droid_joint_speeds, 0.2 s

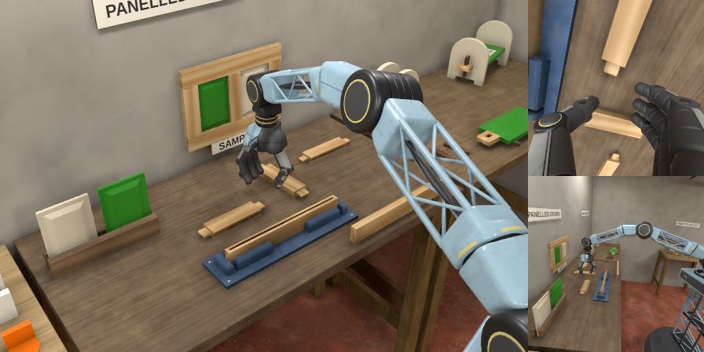R joints 32 71 17 45 -17 65 -27, 892 -407 926, 2 0 -100, 99 12 2, 57, tips 0 -41 176, 30 39 178, 0 39 178, -30 39 178. Torso joints 583. Base. Camera 35 588 1814, 54 -63 -56, -76 -65 -1

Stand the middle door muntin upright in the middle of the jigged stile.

[0.00, 0.01, 0.00, -0.02, 0.00, 0.01, 0.00, 0.62, 0.000, 0.000, 0.000, 0.000, 0.000, 0.000, 0.000, 0.000, 0.000, 0.000, 0.000, 0.000, 0.000, 0.007, 0.000, -0.01]
